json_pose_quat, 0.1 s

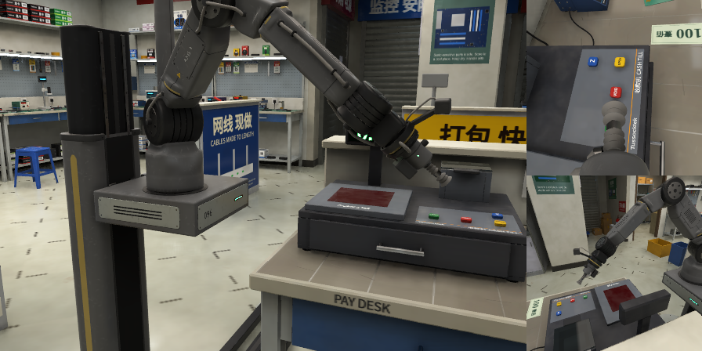R 686 -74 160, 73 22 -65, 29 -96 -1, 40. Camera 675 -902 327, -38 90 -20, 92 39 0
{"arm": {"position": [0.686, -0.074, 0.160], "rotation": [0.063, -0.899, -0.129, -0.414], "gripper": 0.040}}

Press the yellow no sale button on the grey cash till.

{"arm": {"position": [0.708, -0.063, 0.151], "rotation": [0.061, -0.898, -0.129, -0.416]}}
